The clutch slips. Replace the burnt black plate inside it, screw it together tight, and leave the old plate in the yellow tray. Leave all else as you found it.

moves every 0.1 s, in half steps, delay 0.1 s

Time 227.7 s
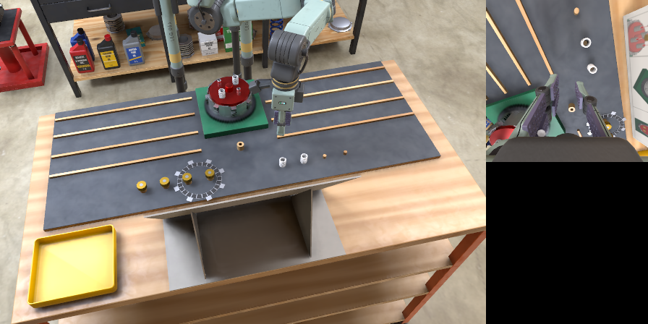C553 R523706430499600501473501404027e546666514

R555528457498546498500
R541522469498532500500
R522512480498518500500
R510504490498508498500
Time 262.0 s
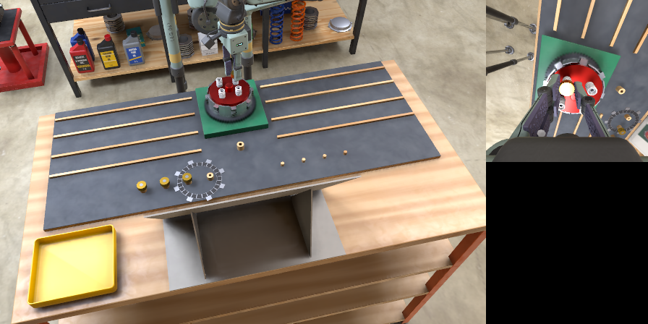C553 R488697479500600500521500402023e551662538

R500500500500622500500e498494504
R500500500500622500500e498496502
R500500500500626500500e500502498
R500500500500626500500e500504496
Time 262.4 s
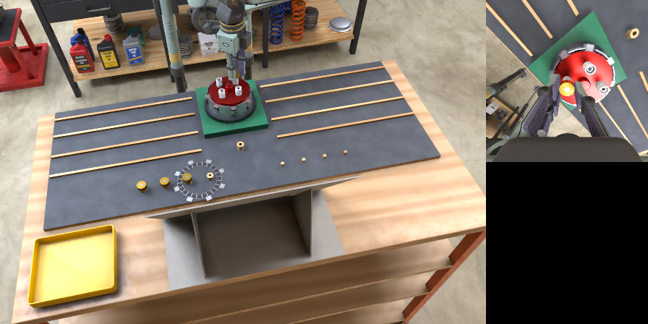C553 R488697479500600500447500415023e551661538

R500500500500626500500e500504494
R500500500500624500500e500504496
R500500498500624500500e500502496
R500500498500616500510e504522482
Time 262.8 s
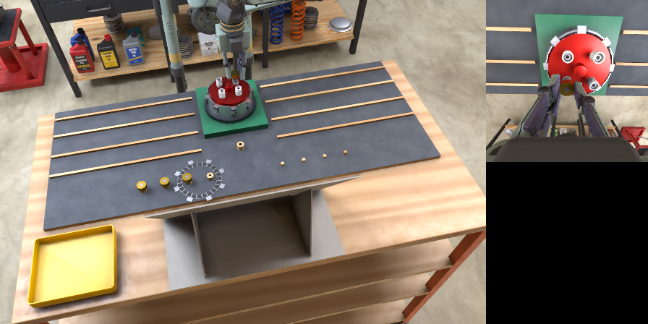C553 R488697479500600500401500489023e551662538

R500500498500582500507
R500500500500530500500
R500498502500464500500
R500500502500408500500e485440546
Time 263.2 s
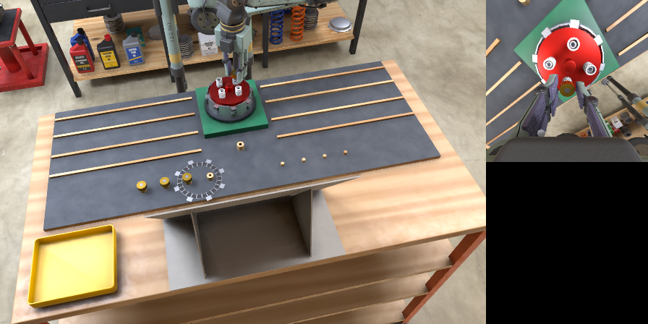C553 R488697479500600500410500543030e552665536

R500500500500380500500
R500500500500376500500e477438544
R500500500500378500500e490476518
R502500500500376500500e498496504
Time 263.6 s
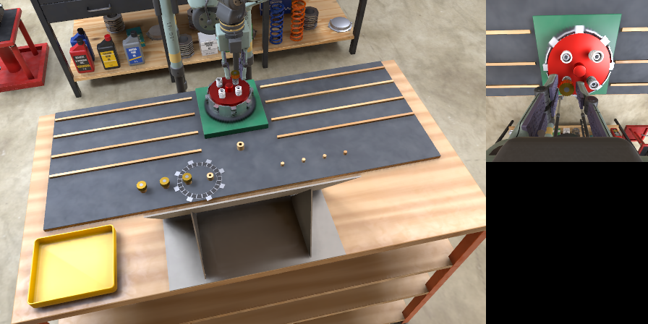C553 R487697479500600500404500471030e548653543

R500500500500378500500e500500500
R500500500500376500500e498494504
R500500500500376500500e502504498
R500500500500374500500e502504498
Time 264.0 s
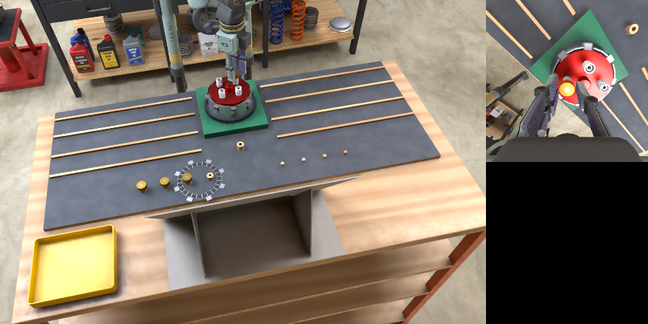C553 R488697479500600500472500404030e548652544

R500500500500378500500e500498502
R500500500500376500500e498494504
R500500500500376500500e502502500
R500500500500374500500e502504498
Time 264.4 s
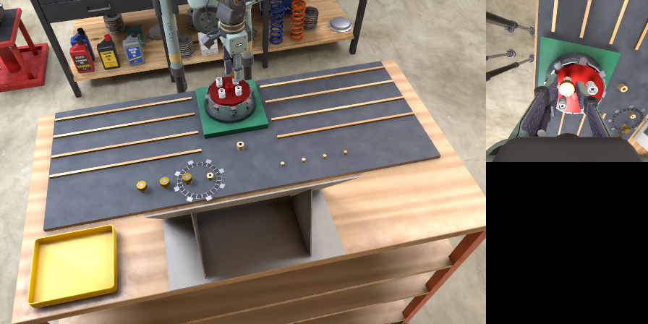C553 R488697479500600500548500412030e548652544

R500500500500378500500e500502500
R500500500500376500500e500500500
R500500500500376500500e500500500
R500500500500376500500e502504496
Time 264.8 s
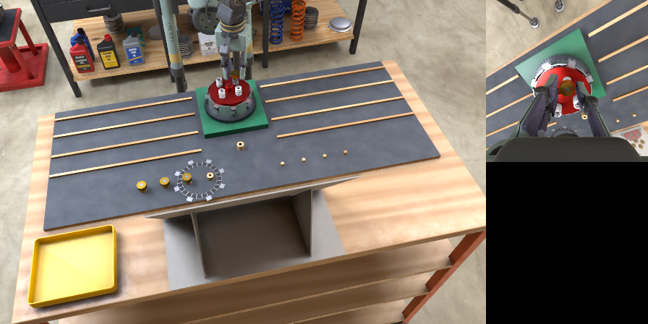C553 R488697479500600500600500493030e548652544

R500500500500374500500e500504496
R500500500500378500500e498500498
R500500500500376500500e498498502
R500500500500376500500e500502496
